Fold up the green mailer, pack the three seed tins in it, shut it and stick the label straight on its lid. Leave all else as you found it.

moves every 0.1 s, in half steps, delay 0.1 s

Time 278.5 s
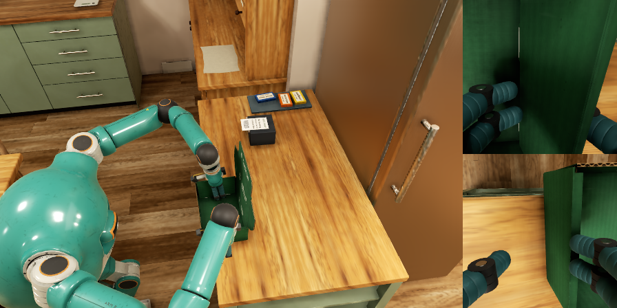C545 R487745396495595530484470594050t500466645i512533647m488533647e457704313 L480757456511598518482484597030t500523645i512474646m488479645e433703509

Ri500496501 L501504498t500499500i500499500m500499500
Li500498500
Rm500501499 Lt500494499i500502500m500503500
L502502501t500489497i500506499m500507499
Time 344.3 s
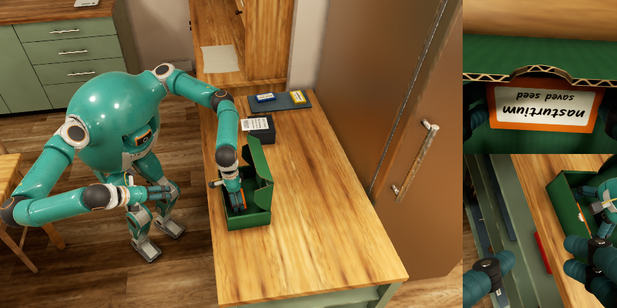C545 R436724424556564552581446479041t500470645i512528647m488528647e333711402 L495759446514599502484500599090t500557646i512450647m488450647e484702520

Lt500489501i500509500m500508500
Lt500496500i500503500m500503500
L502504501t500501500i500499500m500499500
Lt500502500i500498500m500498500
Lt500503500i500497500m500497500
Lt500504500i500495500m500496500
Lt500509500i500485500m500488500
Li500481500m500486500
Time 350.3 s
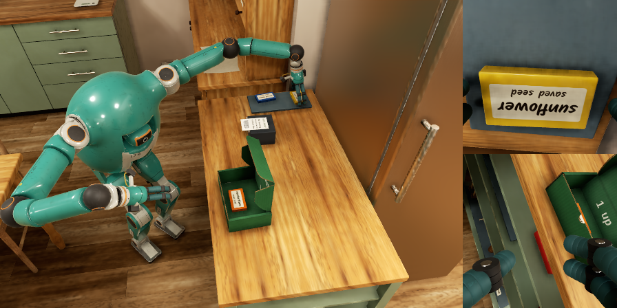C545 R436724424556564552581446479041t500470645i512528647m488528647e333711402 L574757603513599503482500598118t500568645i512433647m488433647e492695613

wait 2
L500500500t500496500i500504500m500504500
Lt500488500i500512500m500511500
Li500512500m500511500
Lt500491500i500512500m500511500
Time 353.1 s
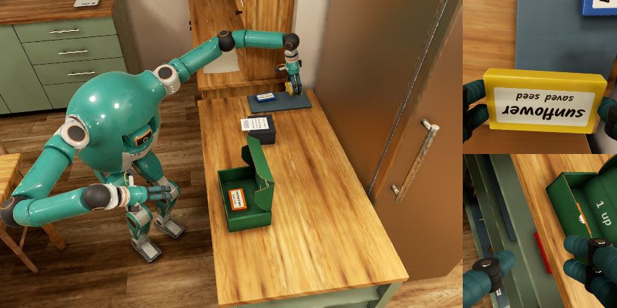C545 R436724424556564552581446479041t500470645i512528647m488528647e333711402 L564735590514599503482500598090t500557646i512450647m488450647e487688617

L415488401
L413500400
L411504399
L411504396
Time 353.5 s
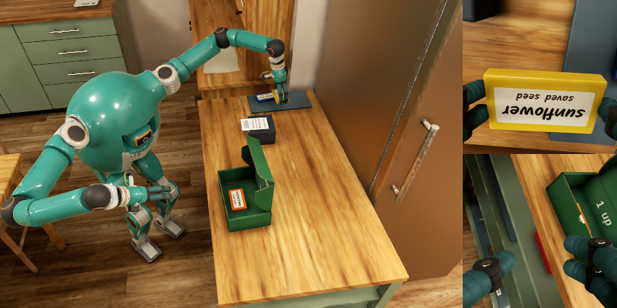C545 R436724424556564552581446479041t500470645i512528647m488528647e333711402 L545733569514599503482500598090t500557646i512450647m488450647e484686621

L414502398
L414502398e527504462
L412502397e531500451
L414502398e535502442
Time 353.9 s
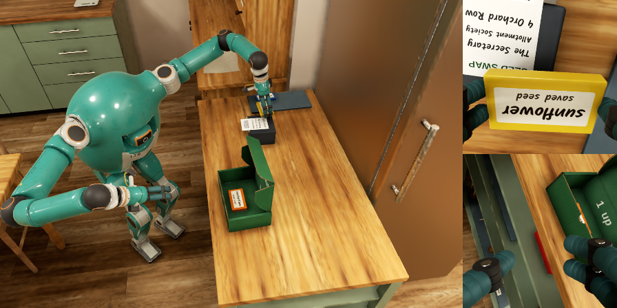C545 R436724424556564552581446479041t500470645i512528647m488528647e333711402 L526733547514599502482500598090t500557646i512450647m488450647e488687616

L415504401e536504431
L415502401
L413500400
L414500398
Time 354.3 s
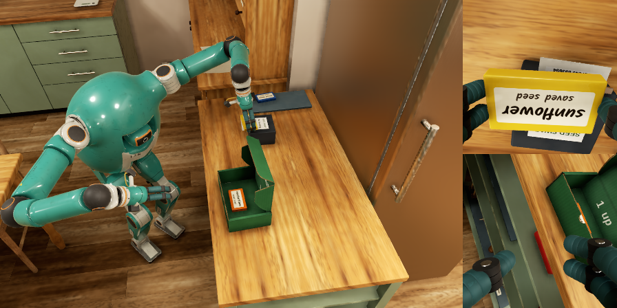C545 R436724424556564552581446479041t500470645i512528647m488528647e333711402 L507733525514599502482500598090t500557646i512450647m488450647e496687601

L416502399e523498388
L414502398
L418502400
L437504395
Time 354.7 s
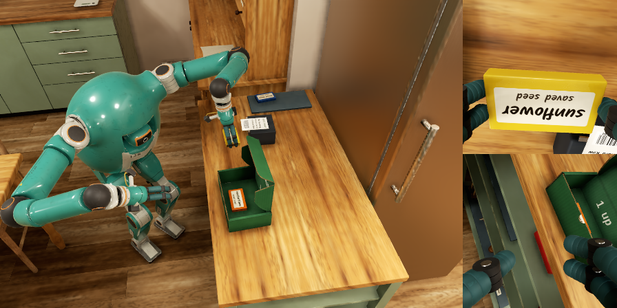C545 R436724424556564552581446479041t500470645i512528647m488528647e333711402 L489733503514599502482500598090t500557646i512450647m488450647e501687577

L462504387
L491504378e476500388
L512506370e467502387
L525508368e458504391
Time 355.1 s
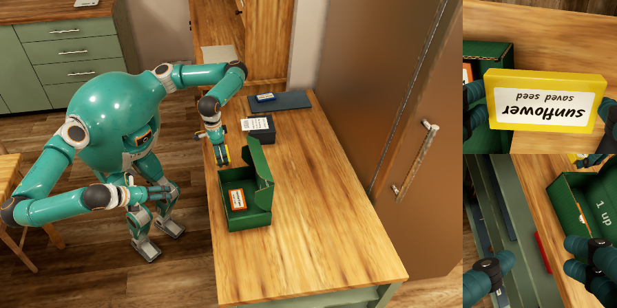C545 R436724424556564552581446479041t500470645i512528647m488528647e333711402 L482734478514599503482500598090t500557646i512450647m488450647e498688550

L529510373
L536512389
L544522410
L544538438
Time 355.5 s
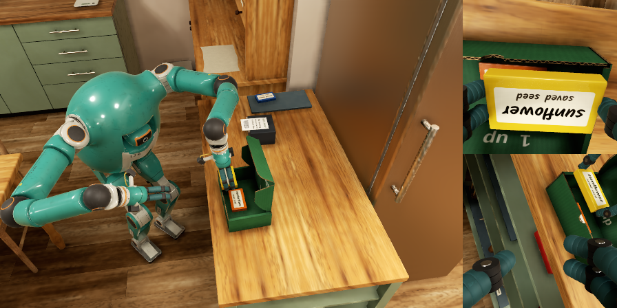C545 R436724424556564552581446479041t500470645i512528647m488528647e333711402 L488737452513599503482499598090t500557646i512450647m488450647e488690527

L536552463
L525562485
L516562496
L510550499
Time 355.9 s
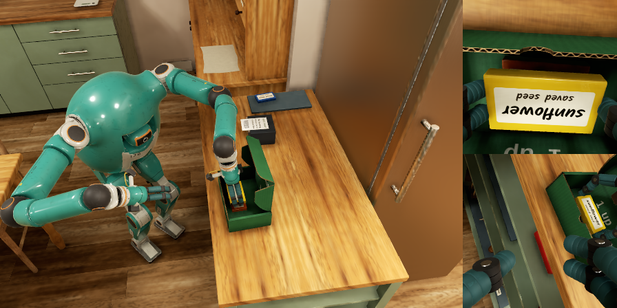C545 R436724424556564552581446479041t500470645i512528647m488528647e333711402 L495749445514599503482500598090t500557646i512450647m488450647e482696518

L504534500
L502518501
L502506501
hold
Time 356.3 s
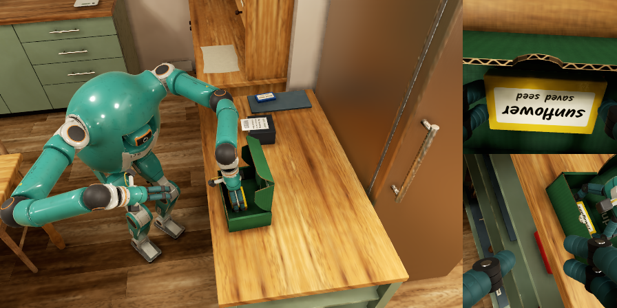C545 R436724424556564552581446479041t500470645i512528647m488528647e333711402 L495755445514599502482500598090t500557646i512450647m488450647e483701519

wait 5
Lt500492501i500506500m500506500
Lt500499500i500500501m500500501
Lt500502500i500498500m500498500
Lt500503500i500497500m500497500
Lt500504500i500497500m500497500
Lt500506500i500492500m500492500
Lt500509500i500486500m500487500
hold
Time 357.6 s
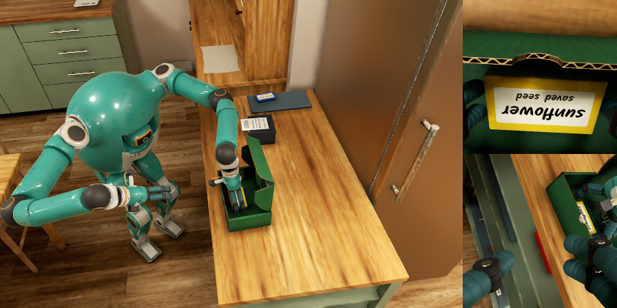C545 R436724424556564552581446479041t500470645i512528647m488528647e333711402 L496755445514599502482500598100t500562645i512445647m488445647e484701519

Lm500493499
Lt500501500
Lt500499500
hold
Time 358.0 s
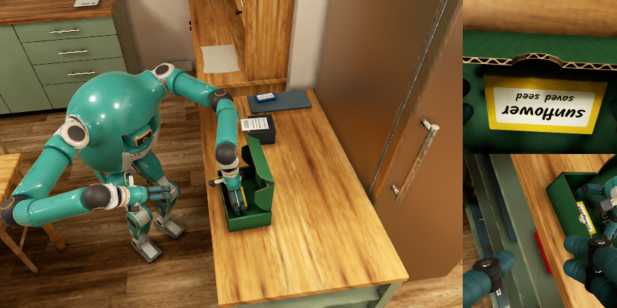C545 R436724424556564552581446479041t500470645i512528647m488528647e333711402 L496755445514599502482500598119t500569645i512433647m488434647e484701519

hold
L500498500
L500482500
L501454498e493468496
L489434507
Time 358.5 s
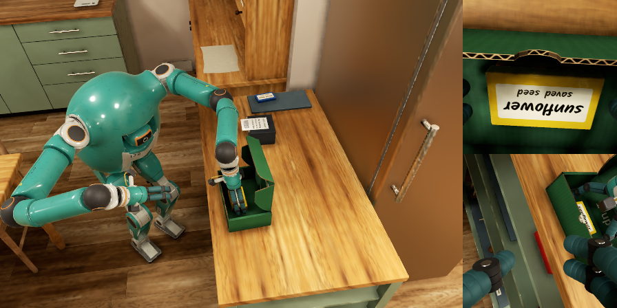C545 R436724424556564552581446479041t500470645i512528647m488528647e333711402 L496752445514599502482500598118t500568645i512433647m488433646e483700519

L468426523
L455436548
L457452577
L463472601
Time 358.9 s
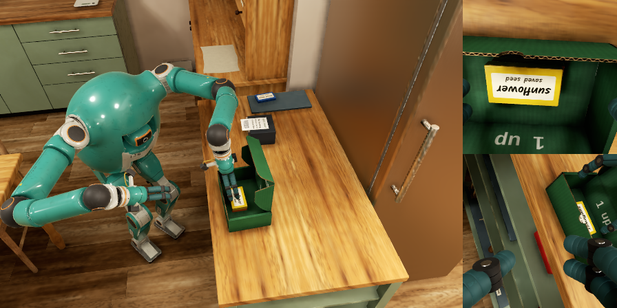C545 R436724424556564552581446479041t500470645i512528647m488528647e333711402 L489738452514599502482501598118t500568645i512433647m488433646e486692524

L470486617e551486598
Re503504499 L477492626502484501500e546486602
L481492626502458501500e530472602
L495498625502442504500e522472604
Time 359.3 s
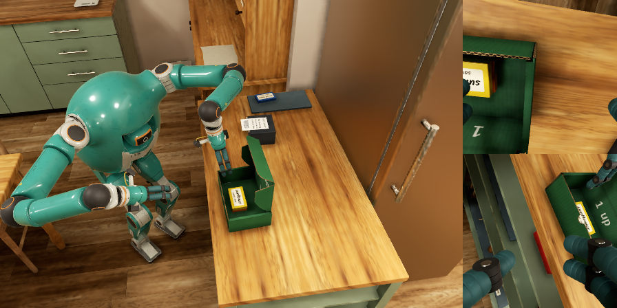C545 R436724424556564552581446479041t500470645i512528647m488528647e333711402 L483735477515599502474501597118t500568645i512433647m488433646e496688544

L515492620502440504500e516476607
L536496619502446504500e511490614
L552496617502452501500
L559498616502454501500
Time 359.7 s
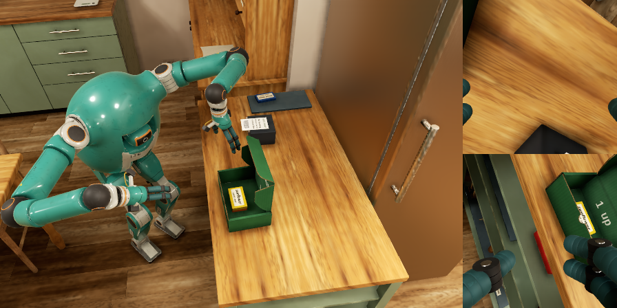C545 R436724424556564552581446479041t500470645i512528647m488528647e333712402 L488733503511599508437501578118t500568645i512433647m488433646e500683568

L560496615502454501500
L560494615502456501500
L559494612502456501500
L559496612500456500500
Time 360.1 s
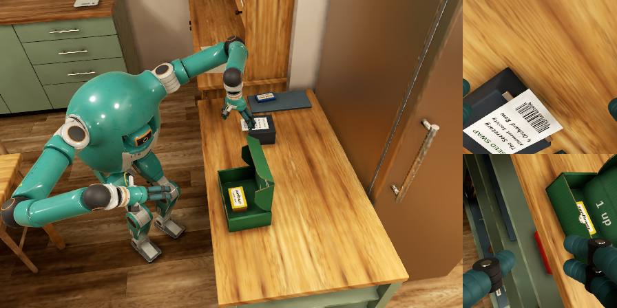C545 R436724424556564552581446479041t500470645i512528647m488528647e333712402 L500732528507599511415500553118t500568645i512433647m488433646e497684594

L563496614501456498500
L561494613503456499500
L559494612502456501500
L561496613500458500500
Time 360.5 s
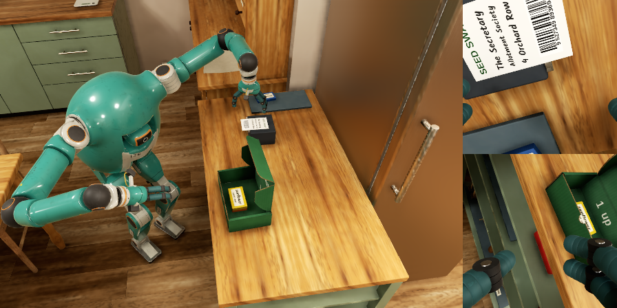C545 R436724424556564552581446479041t500470645i512528647m488528647e333712402 L514731553503599513402500521118t500568645i512433647m488433646e488685614

L561496613501458498500
L559504612501460498500
L558518609501464498500
L556534605501470498500
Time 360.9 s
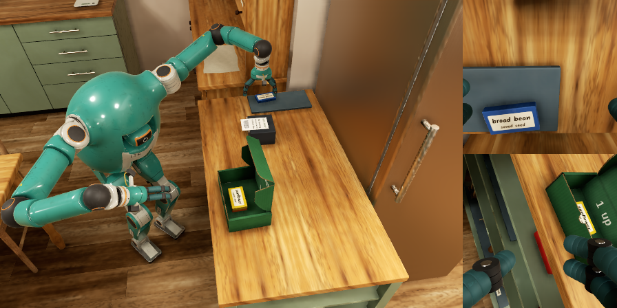C545 R436724424556564552581446479041t500470645i512528647m488528647e333712402 L527732578498599513400500491118t500568645i512433647m488433646e479684626

L555546603501476498500
L542542578501482498500
L520522537
hold
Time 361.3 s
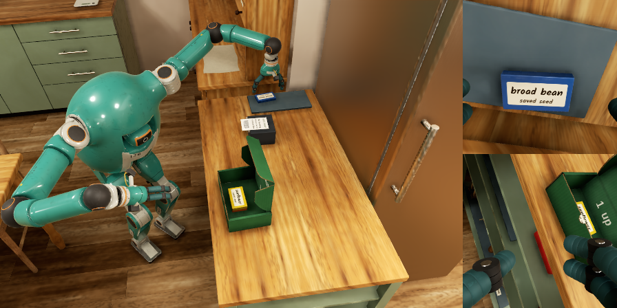C545 R436724424556564552581446479041t500470645i512528647m488528647e333712402 L537740597496599513403500474118t500568645i512433647m488433646e475684630

hold
hold
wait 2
L499498497
hold
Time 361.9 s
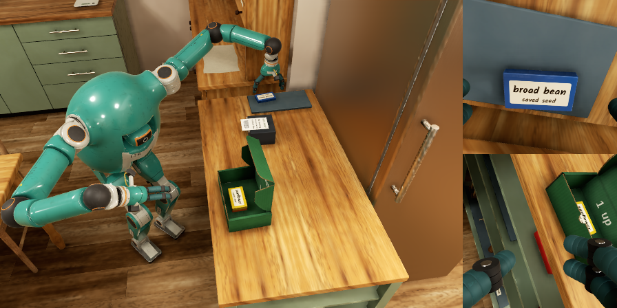C545 R436724424556564552581446479041t500470645i512528647m488528647e333712402 L537740597497599513403500474118t500568645i512433647m488433646e475684630

hold
hold
L495524520e491506511
L488546539
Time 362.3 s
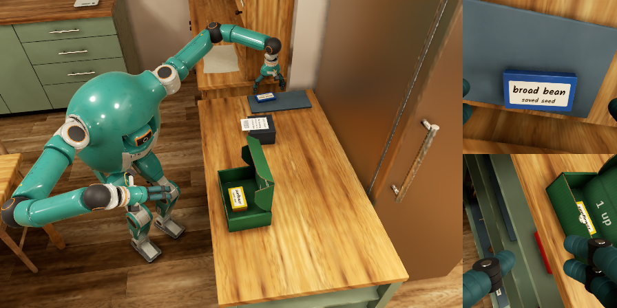C545 R436724424556564552581446479041t500470645i512528647m488528647e333712402 L537740597497599513403501475118t500568645i512433647m488433646e475684630

L489552538
L492552525
L497550510
L499544502
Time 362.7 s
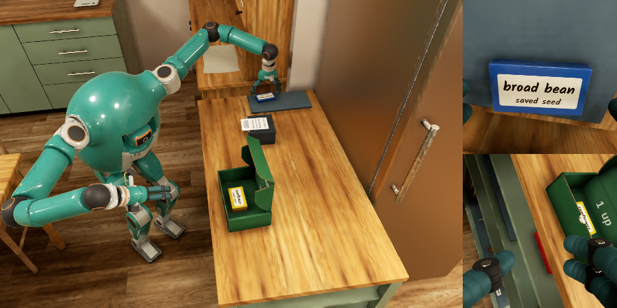C545 R436724424556564552581446479041t500470645i512528647m488528647e333712402 L534752604497599513403500475118t500568645i512433647m488433646e471684633

L500528500
hold
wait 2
Lt500491500i500507499m500509500
Lt500487500i500511499m500512500
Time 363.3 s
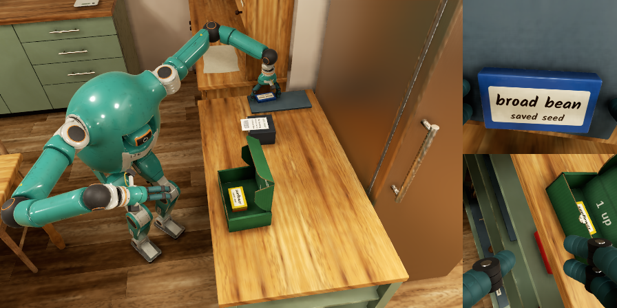C545 R436724424556564552581446479041t500470645i512528647m488528647e333712402 L534757604497599513403500475118t500568645i512433647m488433646e471684633

Li500511500m500512500
Lt500493500i500512500m500511500
Lt500496500i500506500m500505500
Lt500504500i500501500m500500501
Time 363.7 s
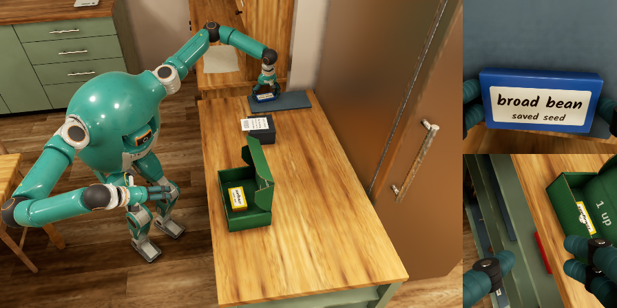C545 R436724424556564552581446479041t500470645i512528647m488528647e333712402 L534757604497599513403500475093t500556645i512446647m488446646e471684633

Lt500501501i500502501m500503501
L500500500t500495502i500506501m500508501
Lt500486501i500514500m500515500
hold
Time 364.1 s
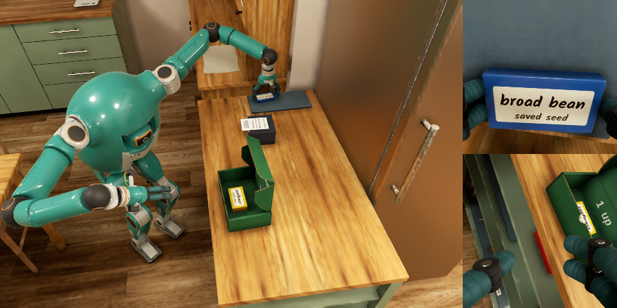C545 R436724424556564552581446479041t500470645i512528647m488528647e333712402 L534756604497599513403500475093t500558646i512448647m488448647e471684633

Lt500486500m500513499
Lt500485500i500511500
hold
hold
L500498500
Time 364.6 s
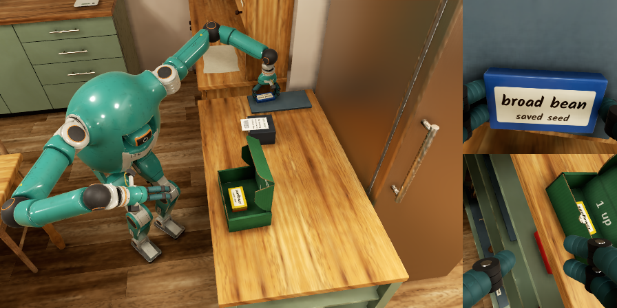C545 R436724424556564552581446479041t500470645i512528647m488528647e333712402 L534757604497599513403500475090t500557646i512450647m488450647e471684633

hold
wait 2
L499482497
L497454493
L489428479
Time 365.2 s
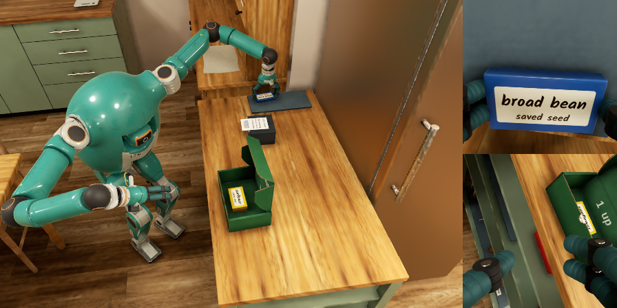C545 R436724424556564552581446479041t500470645i512528647m488528647e333712402 L534755604497599513403500475090t500557646i512450647m488450647e471684633

L477412456
L466418428501504503500
L456438406501508503500
L448460392500518500500
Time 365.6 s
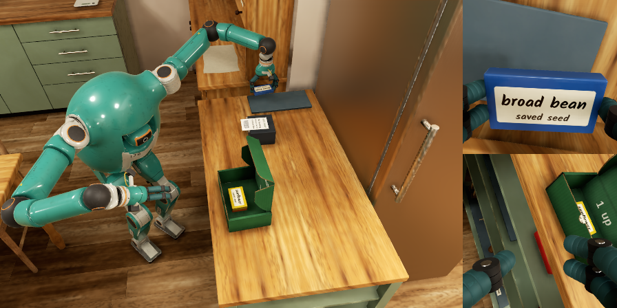C545 R436724424556564552581446479041t500470645i512528647m488528647e333712402 L530738595497599513403500476090t500557646i512450647m488450647e471683632

L441480384500532500500
L441496381499542502500
L442502379499548502500
L442502382500548500500
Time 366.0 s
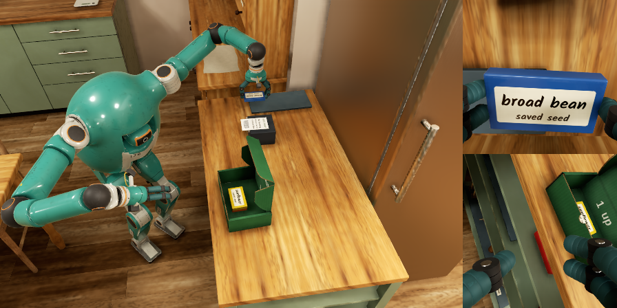C545 R436724424556564552581446479041t500470645i512528647m488528647e333712402 L518732570500599514400500497090t500557646i512450647m488450647e479684626

L442502379500550500500e556502426
L441502381499548502500e553498415
L441500381499548502500
L441502381499548502500
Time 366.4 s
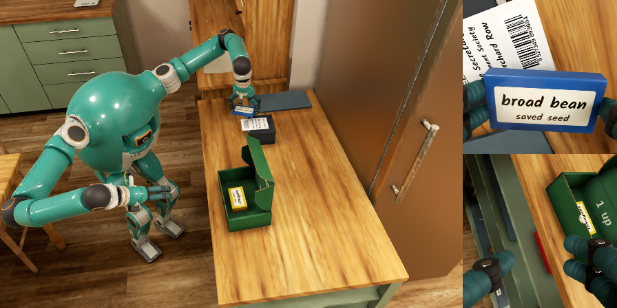C545 R436724424556564552581446479041t500470645i512528647m488528647e333712402 L505733544505599513406501533090t500557646i512450647m488450647e490684610

L443500380499548502500
L443502380500548500500
L442502382500548500500e520500377
L443502380499550502500e506494376
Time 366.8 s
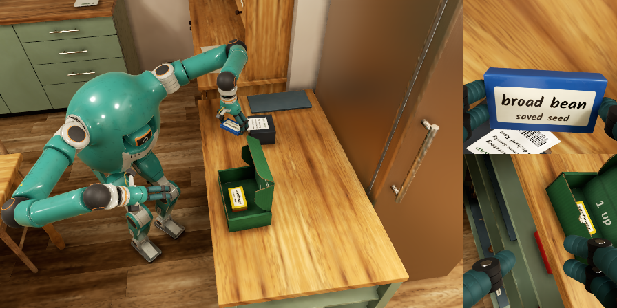C545 R436724424556564552581446479041t500470645i512528647m488528647e333712402 L492733518509599511424500565090t500557646i512450647m488450647e500685585

L450502380497550501500
L466502377497552501500
L490506376498556499500
L509506371498552499500
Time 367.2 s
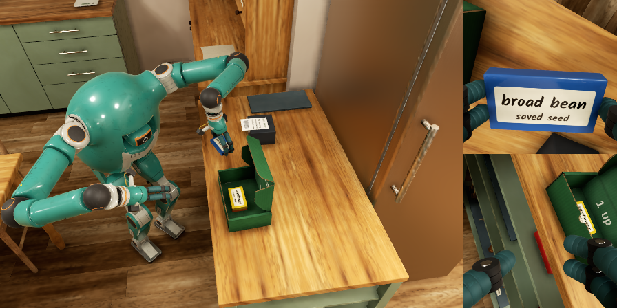C545 R436724424556564552581446479041t500470645i512528647m488528647e333712402 L482734491512599507454500589090t500557646i512450647m488450647e500685558

L519506370497538501500
L526508374497522501500e457506400
L534510380
L539518400
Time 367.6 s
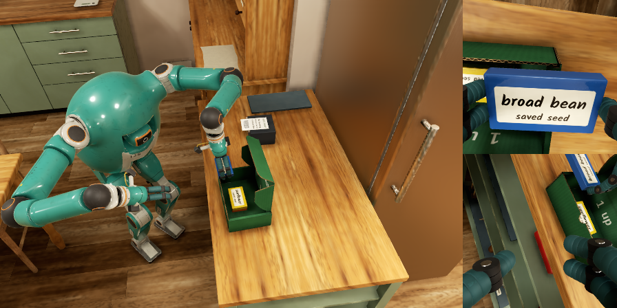C545 R436724424556564552581446479041t500470645i512528647m488528647e333712402 L485735463513599503482500598090t500557646i512450647m488450647e492688535

L545532424
L545544452
L535554477
L520552493
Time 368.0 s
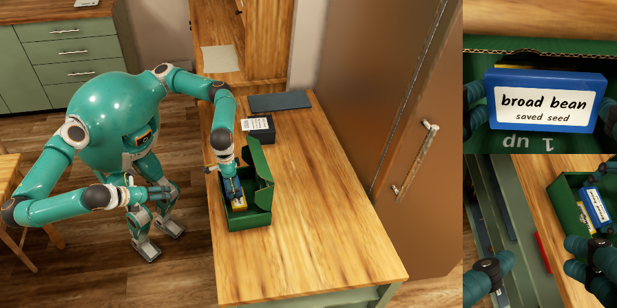C545 R436724424556564552581446479041t500470645i512528647m488528647e333712402 L493742446513599503483500598090t500557646i512450647m488450647e482693519

L510544499
L504528500
hold
hold
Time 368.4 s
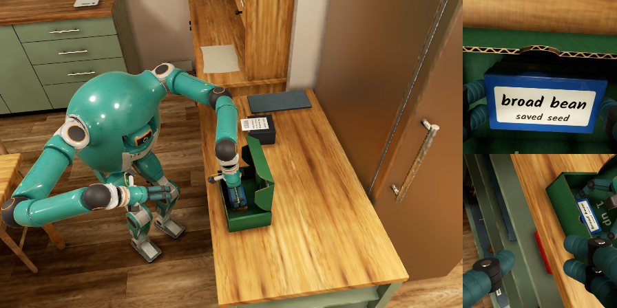C545 R436724424556564552581446479041t500470645i512528647m488528647e333712402 L495751445513599502482500598090t500557646i512450647m488450647e483698519

hold
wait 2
L502500501
L501500503
hold
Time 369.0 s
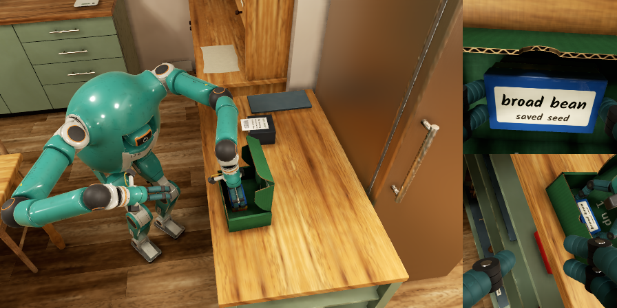C545 R436724424556564552581446479041t500470645i512528647m488528647e333712402 L496751445513599502482500598090t500557646i512450647m488450647e483698519

hold
hold
R481498500497498501500 Lt500493501i500505500m500506500
R465498500495496501500 Lt500500501i500500501m500500501
